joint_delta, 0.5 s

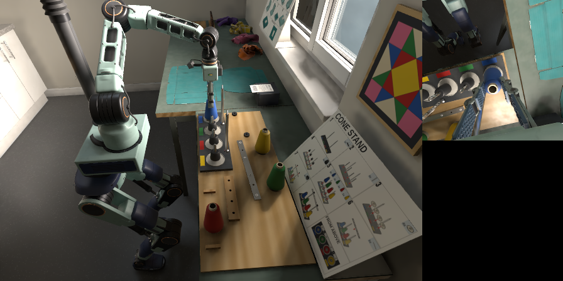R joints -93 53 -87 113 56 75 -15, 385 230 132, -2 1 -100, 0 100 1, 40. Torso joints 276. Base. Camera 352 -696 727, 2 74 -67, 100 -6 -3

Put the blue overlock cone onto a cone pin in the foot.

R500501502501501498500520 B500500500
